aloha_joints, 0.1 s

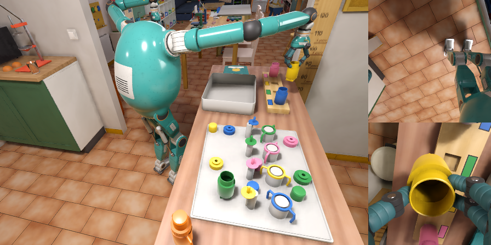R joints 86 84 -75 40 -80 94 19, 461 -658 1031, 0 -1 -100, -73 68 -1, 35, tips 0 -25 144, 12 27 146, -12 27 146. L joints 95 101 -63 125 -65 96 -42, 329 330 1098, 0 -1 -100, 0 -100 1, 126, tips 0 75 145, 12 -74 147, -12 -74 147. Torso joints 476. Base. Camera -692 -977 1475, 54 58 -61, 69 -72 -6
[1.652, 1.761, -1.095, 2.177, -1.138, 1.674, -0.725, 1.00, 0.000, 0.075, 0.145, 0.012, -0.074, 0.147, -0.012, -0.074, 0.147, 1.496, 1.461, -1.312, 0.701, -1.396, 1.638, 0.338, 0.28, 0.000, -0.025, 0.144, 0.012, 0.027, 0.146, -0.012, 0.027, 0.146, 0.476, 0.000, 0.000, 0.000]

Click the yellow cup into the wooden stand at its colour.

[1.652, 1.762, -1.094, 2.178, -1.138, 1.674, -0.725, 1.00, 0.000, 0.075, 0.145, 0.012, -0.074, 0.147, -0.012, -0.074, 0.147, 1.466, 1.414, -1.298, 0.820, -1.395, 1.581, 0.247, 0.16, 0.000, 0.009, 0.128, 0.012, -0.004, 0.134, -0.012, -0.004, 0.134, 0.476, 0.000, 0.000, 0.000]
